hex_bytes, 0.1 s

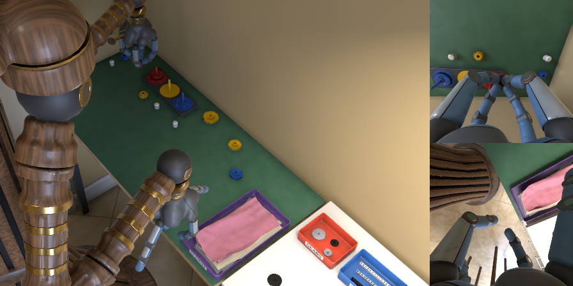R -73 1323 848, -3 100 4, 83 5 -55, 28, tips 0 -24 179, 146 0 157, 0 24 179, -146 0 158. L -237 1415 1637, 0 100 0, -100 0 8, 9, tips 0 14 176, 18 0 177, 0 -15 175, -18 1 177. Base. Camera 2297, 2 75 66, 100 -3 0

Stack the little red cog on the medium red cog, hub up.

800800800800800800DB48008008008008008008008008008008008007F17717FD800800800FFF800800800800800800800800800800800800800800800
